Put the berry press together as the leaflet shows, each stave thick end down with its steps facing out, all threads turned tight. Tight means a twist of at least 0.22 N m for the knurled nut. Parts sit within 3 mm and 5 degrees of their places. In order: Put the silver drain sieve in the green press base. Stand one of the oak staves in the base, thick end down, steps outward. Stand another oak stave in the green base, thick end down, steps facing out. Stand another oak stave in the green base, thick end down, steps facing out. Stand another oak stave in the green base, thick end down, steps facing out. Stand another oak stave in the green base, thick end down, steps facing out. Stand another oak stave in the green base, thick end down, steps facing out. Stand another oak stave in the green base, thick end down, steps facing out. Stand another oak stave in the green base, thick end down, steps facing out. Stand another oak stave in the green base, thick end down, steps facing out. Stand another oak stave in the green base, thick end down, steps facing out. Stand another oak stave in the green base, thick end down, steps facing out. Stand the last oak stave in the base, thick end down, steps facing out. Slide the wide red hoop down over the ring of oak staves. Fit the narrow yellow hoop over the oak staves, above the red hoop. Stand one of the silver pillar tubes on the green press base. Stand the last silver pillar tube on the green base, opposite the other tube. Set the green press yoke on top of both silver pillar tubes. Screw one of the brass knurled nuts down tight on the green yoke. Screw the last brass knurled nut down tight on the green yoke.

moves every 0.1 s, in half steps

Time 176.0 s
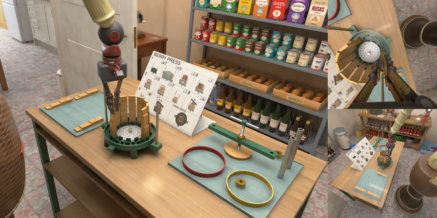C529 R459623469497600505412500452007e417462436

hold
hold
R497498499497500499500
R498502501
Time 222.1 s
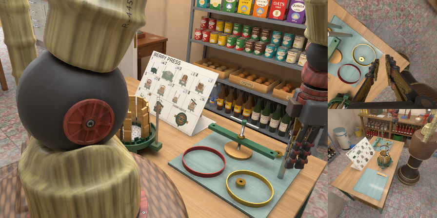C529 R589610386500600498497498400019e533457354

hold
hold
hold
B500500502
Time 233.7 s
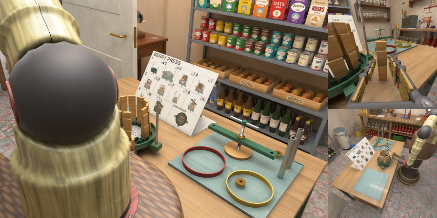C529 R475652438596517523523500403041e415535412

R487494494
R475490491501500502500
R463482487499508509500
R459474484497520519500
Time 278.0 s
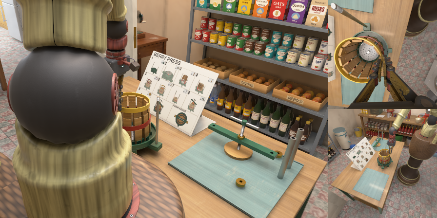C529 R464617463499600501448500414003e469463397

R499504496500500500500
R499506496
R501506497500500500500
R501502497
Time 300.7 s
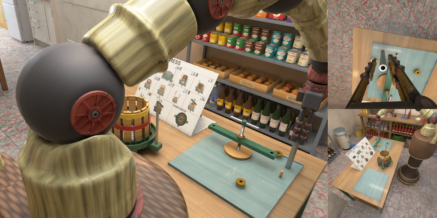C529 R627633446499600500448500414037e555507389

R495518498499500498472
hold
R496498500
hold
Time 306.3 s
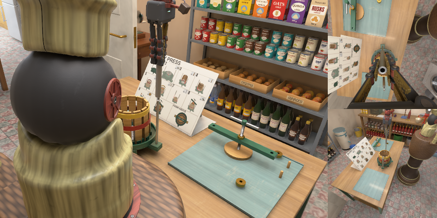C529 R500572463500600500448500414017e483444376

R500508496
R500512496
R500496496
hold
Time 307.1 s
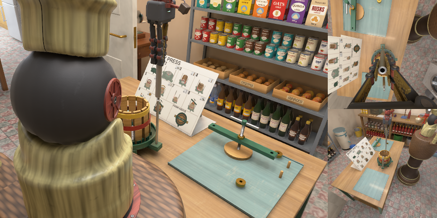C529 R500572463500600500448500414017e483444375

R500494496
R501492497
R500490496
hold
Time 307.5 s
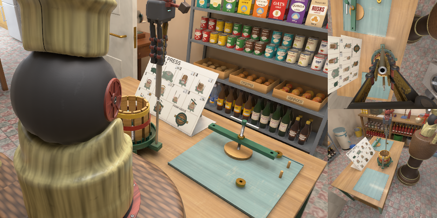C529 R500571463500600500448500414017e483444375

R500496496
R500502496
R500504496
R501506497
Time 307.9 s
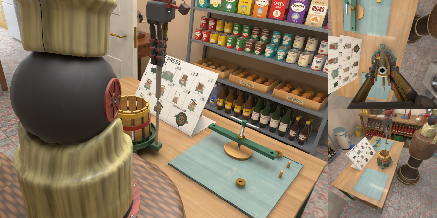C529 R500573463500600500448500414017e483444375

R500506496
R500506496
R500502496
hold
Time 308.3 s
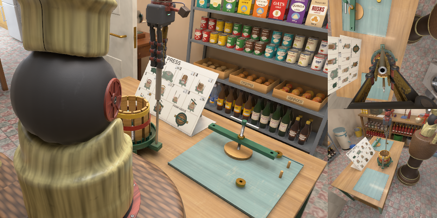C529 R500574462500600500448500414017e483445376

hold
hold
hold
R502496495
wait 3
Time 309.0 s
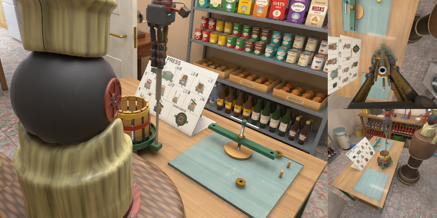C529 R501574462500600501448500414017e483445376

R500516496
R500538496
R501562497
R501576497
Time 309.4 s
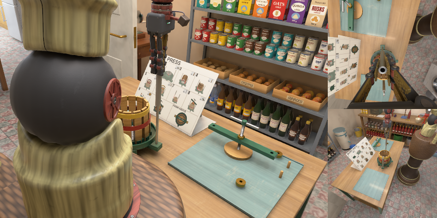C529 R501583462500600500448500414017e484448380

R501586497
R500584496
R500584496
R500582496
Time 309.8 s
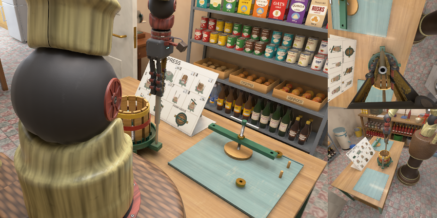C529 R501602462500600500448500414017e486456390

R500584496
R502580495
R502564495
R502546495
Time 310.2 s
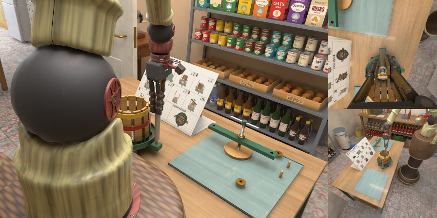C529 R501620462500600500448500414017e488466399

R500526496
R500512496500500500516
R500502496
hold
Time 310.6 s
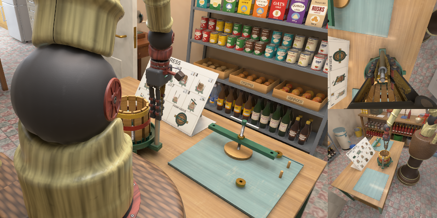C529 R501624462500600500448500414018e489469401

hold
R501496497
hold
R501492497
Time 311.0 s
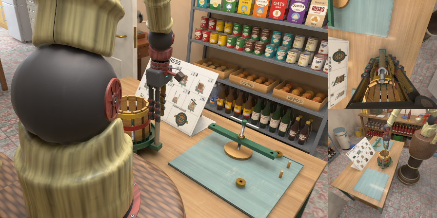C529 R501624462500600500448500414034e489469401

R501478497
R501458497
R500434496
R500418494500500500516
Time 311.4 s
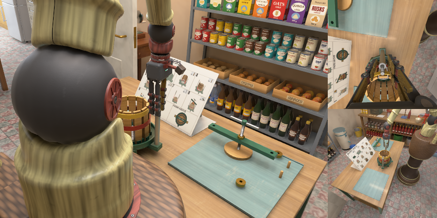C529 R501616462500600500448500414034e488464397

R500414494
R504420494
R520438496
R543458500500502500500
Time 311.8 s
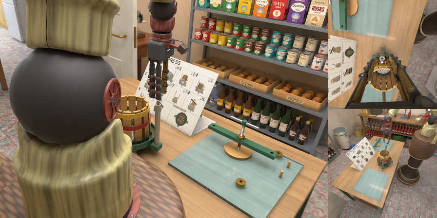C529 R502600461500600500448500414046e487455388

R577480504500504500500
R606496508498506501500
R620510511500508500500
R625518511499510498500
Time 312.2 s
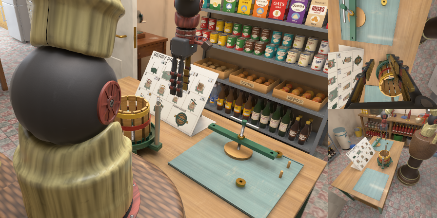C529 R523599464499600500445500417050e497458390

R622524510499512498500
R621530508501512497500
R621536506501510497500
R619542507501510497500
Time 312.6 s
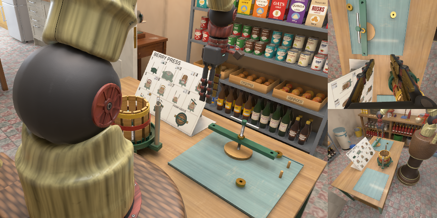C529 R550606467499600499438499422050e512468395

R618548505501510497500
R613550503501510497500
R604550502503508497500
R588550500
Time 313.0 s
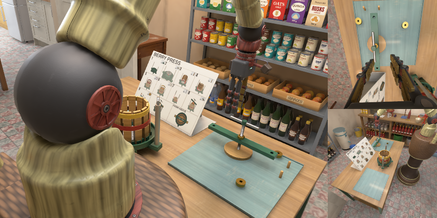C529 R575617468499600499432499426050e527483399

R560538500
R534524499
R513508499
R501500497
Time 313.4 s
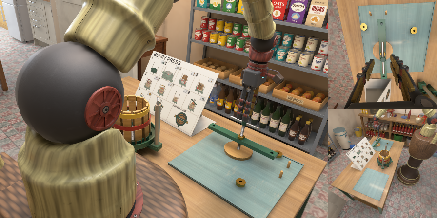C529 R584624468500600500432500427050e532490401

hold
hold
hold
hold
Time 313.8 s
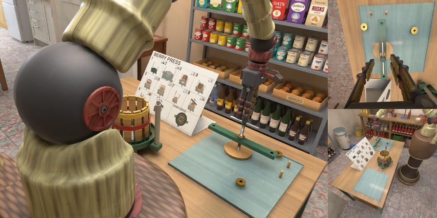C529 R584624468500600500432500427050e532490401

R499498498
hold
R499496498
R499496498
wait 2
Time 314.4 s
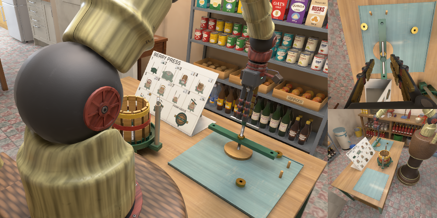C529 R584624469500600500432500427050e532490401

R499512496
R498530494
R498550494
R499562496
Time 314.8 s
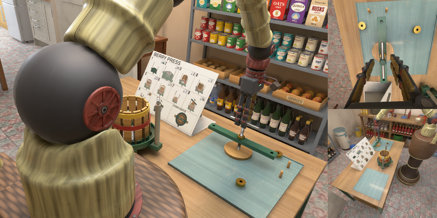C529 R584633468500600500432500427050e533495402

R499576496
R499580498
R499574498
R499562496
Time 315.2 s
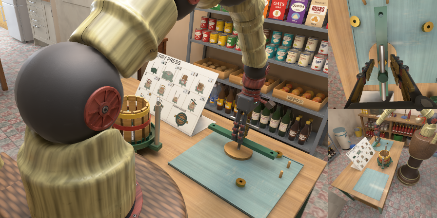C529 R584650468500600500432500427050e536507406

R500540496
R500520496500500500460
R499506498500500500460
R499500496502500499460
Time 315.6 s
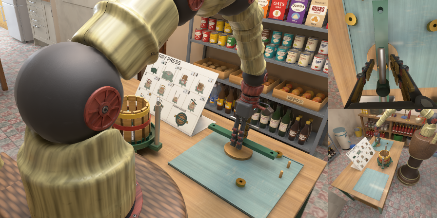C529 R584655468500600500432500427050e537512407

hold
hold
hold
R499498498500500500460
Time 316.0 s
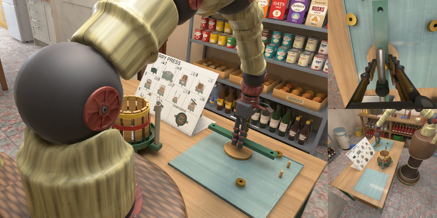C529 R584655468500600500432500427032e537512407

R499498498500500500465
hold
hold
R500496500
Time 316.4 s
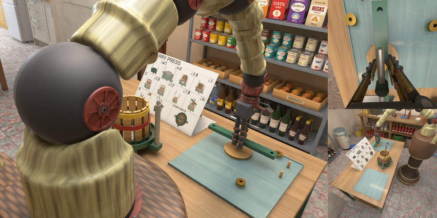C529 R584655468500600500432500427031e537512407

R500488500
R500480500
R497464499
R494444500500500500500
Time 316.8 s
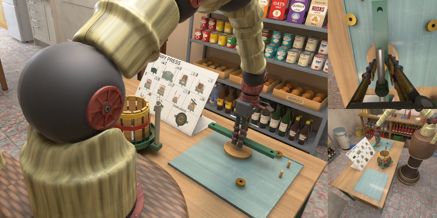C529 R583653468500600500432500427031e536510406

R481420505
R461402509500498500500
R443398514500496500500
R430402519500494500500
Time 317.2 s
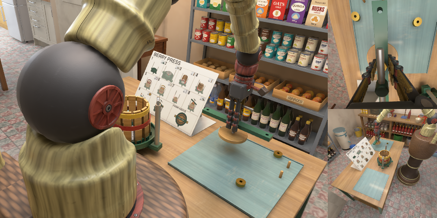C529 R574635471500600500434500425031e530496405

R421410523500494500500
R417414524500494500500
R414420523499494503500
R411424520499492503500
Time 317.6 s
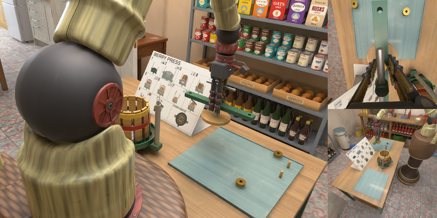C529 R555619476500600500437500422031e517482404

R407430519501492502500
R403432521500492500500
R400438520500494500500
R398444519501494502500
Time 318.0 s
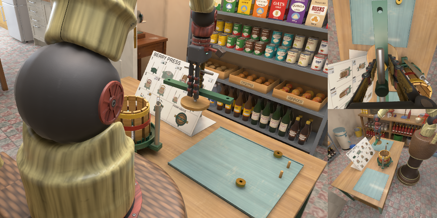C529 R533607481501600500441500419031e504472402

R394450516501492502500
R394454514501492502500
R392458510500494500500
R391466506500494500500
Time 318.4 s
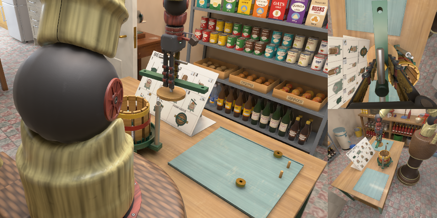C529 R510600484501600500445501416031e492466401

R389472503501494502500
R391478496
R402486491501498502500
R418494489
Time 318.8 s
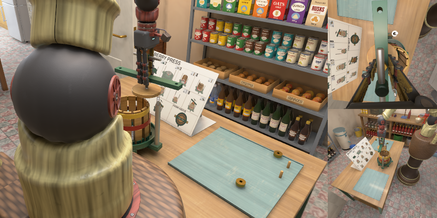C529 R487599483501600500448500415031e480463399

R449500490
R477502492
R495502493
R500496496
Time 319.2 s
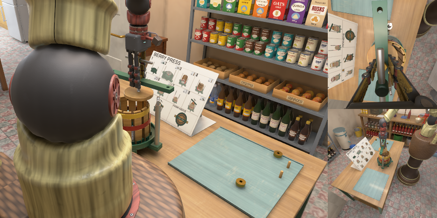C529 R482602482500600500448500415031e477463400

R501490497
hold
hold
hold
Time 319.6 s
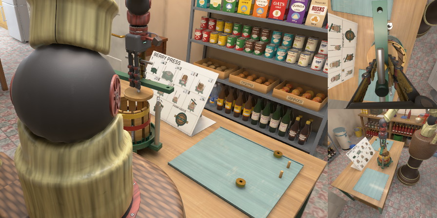C529 R481602482500600500448500415031e477464400

hold
hold
R500486496
R500486496
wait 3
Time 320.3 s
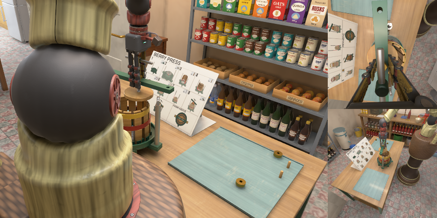C529 R482601482500600500448500415031e477463400

R496490495500498500500
R493490494
R491492493
R491490493
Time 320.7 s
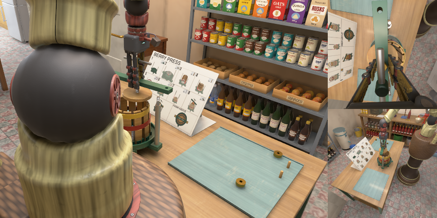C529 R480602482500600500448500414031e476464400

R490490491
R491490493
R491492493
R489492494
